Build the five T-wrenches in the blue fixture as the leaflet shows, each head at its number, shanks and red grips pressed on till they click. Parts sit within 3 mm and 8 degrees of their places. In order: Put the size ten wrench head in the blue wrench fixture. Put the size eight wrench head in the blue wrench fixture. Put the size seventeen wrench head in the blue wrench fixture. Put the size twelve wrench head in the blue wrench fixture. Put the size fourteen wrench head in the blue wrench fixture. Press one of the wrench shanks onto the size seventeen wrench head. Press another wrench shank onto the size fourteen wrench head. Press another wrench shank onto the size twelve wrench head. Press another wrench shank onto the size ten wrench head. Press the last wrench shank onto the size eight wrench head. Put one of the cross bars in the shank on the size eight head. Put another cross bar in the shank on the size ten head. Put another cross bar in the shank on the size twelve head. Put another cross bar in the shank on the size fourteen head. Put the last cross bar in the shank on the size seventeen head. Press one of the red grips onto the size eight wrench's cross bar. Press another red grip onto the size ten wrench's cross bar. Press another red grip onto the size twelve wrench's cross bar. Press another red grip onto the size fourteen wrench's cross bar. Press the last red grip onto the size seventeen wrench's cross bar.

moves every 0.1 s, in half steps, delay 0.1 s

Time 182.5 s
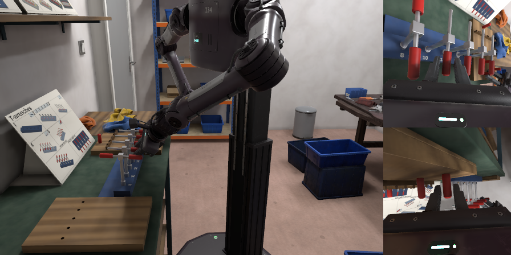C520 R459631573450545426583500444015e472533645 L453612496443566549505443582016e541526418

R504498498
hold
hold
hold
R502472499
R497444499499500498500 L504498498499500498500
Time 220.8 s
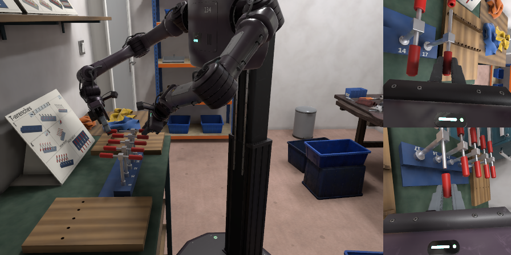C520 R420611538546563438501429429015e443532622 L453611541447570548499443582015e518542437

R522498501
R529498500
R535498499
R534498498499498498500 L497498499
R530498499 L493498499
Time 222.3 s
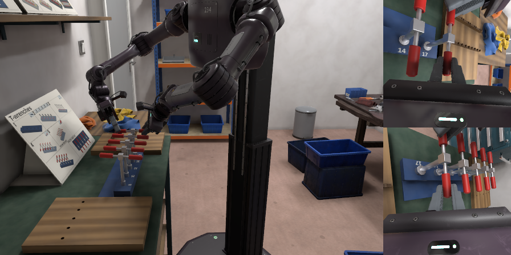C520 R429611538547562437501429430015e446532626 L453611541447570548498442582015e518542437

hold
hold
R499496503500502509500 L504502500499502507500
R501492502500502513512 L503504501500502513512
R504494500500500509500 L504502500501500511500
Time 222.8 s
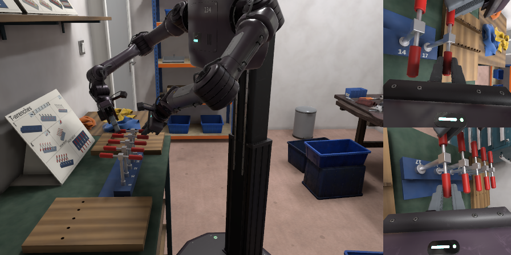C520 R429610538544564437503429430015e447530629 L453612541443567548502442582015e519543437

hold
hold
hold
hold
hold
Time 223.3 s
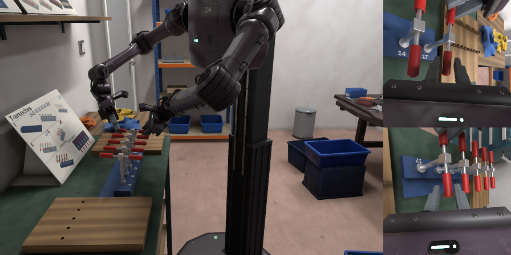C520 R429610538543565437504429430027e447530629 L453612541442566548502442582027e519543437

R504496500
hold
hold
hold
R491482515 L516480486
R482460528 L528458474e514472467
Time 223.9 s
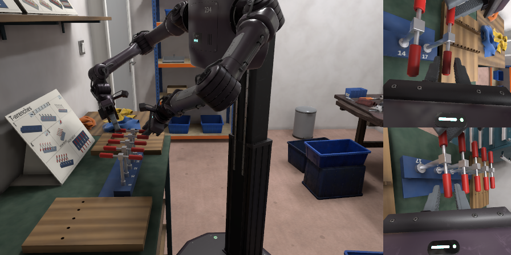C520 R429610538544564437504429430027e447529630 L454611541442566548502442582027e521543436

R490434516 L526434470e515460460
R504418494 L520418471e514456463
R514420478 L507416477
R520434471500500500540 L497428484498500501540
R515456475500500500540 L493450490498500501540
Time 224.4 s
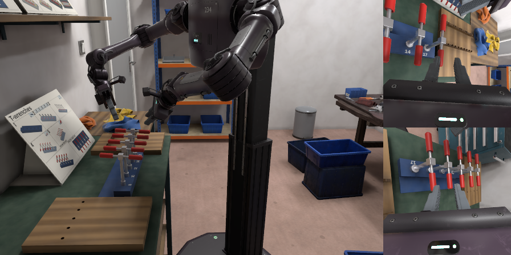C520 R428591538543565437505429430027e448521634 L458592533442566548502442582027e524532427

R509474485500500500540 L496470495500502500540
R506486493500500500540 L500486500502502499540
R503494497498500501538 L502494499500500500540
R504498498 L504498498500500500526
R504498500500500500500 L504498500500500500500
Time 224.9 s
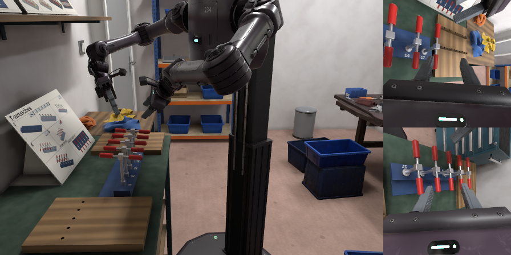C520 R429586535543565437505428430068e448520634 L457586533442566548503443582065e523530426

hold
hold
L502500499
hold
hold
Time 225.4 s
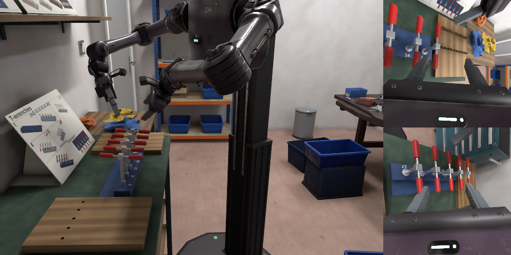C520 R429586536543565437505429430071e447520634 L457586533442566548503443582070e523530426

hold
hold
hold
hold
hold
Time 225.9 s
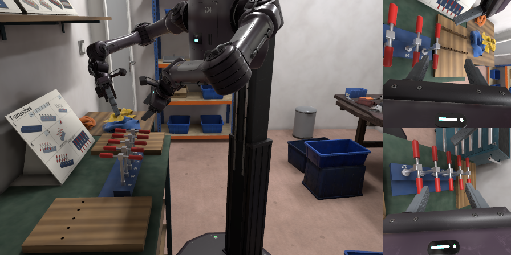C520 R429586536543565437505429430071e447520634 L457586533442566548503443582070e523530426

hold
hold
hold
hold
hold
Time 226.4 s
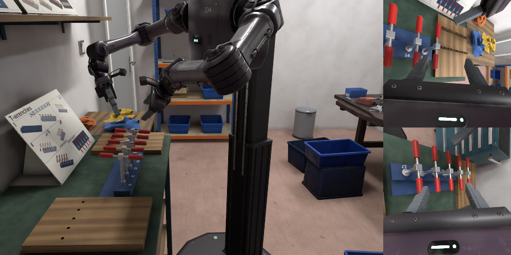C520 R429586536543565437505429430071e447520634 L457586533442566548503443582070e523530426

done
